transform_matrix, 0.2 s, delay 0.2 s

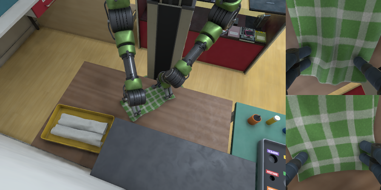R 394 -76 18, 0 0 -100, 70 71 1, 86, tips 0 -52 146, 12 51 146, -12 51 147. L 245 66 18, 0 1 -100, -70 -71 -1, 70, tips 0 43 145, 12 -44 146, -12 -45 146. Base. Camera 763 120 902, -45 -16 -88, -29 96 -2
right matrix: -0.713 0.701 0.004 0.394 0.701 0.713 0.003 -0.076 0.000 0.005 -1.000 0.018; gripper: 0.086; thumb: 0.000 -0.052 0.146; index: 0.012 0.051 0.146; middle: -0.012 0.051 0.147
left matrix: 0.714 -0.700 0.004 0.245 -0.700 -0.714 0.007 0.066 -0.002 -0.008 -1.000 0.018; gripper: 0.070; thumb: 0.000 0.043 0.145; index: 0.012 -0.044 0.146; middle: -0.012 -0.045 0.146
base: 0.000 0.000 0.000

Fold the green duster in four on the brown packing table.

right matrix: -0.855 0.518 -0.003 0.396 0.518 0.855 -0.005 -0.055 0.000 -0.006 -1.000 0.015; thumb: 0.000 -0.052 0.145; index: 0.012 0.051 0.147
left matrix: 0.855 -0.518 0.004 0.219 -0.518 -0.855 -0.001 0.049 0.004 -0.001 -1.000 0.016; gripper: 0.068; thumb: 0.000 0.043 0.146; index: 0.012 -0.042 0.147; middle: -0.012 -0.043 0.146
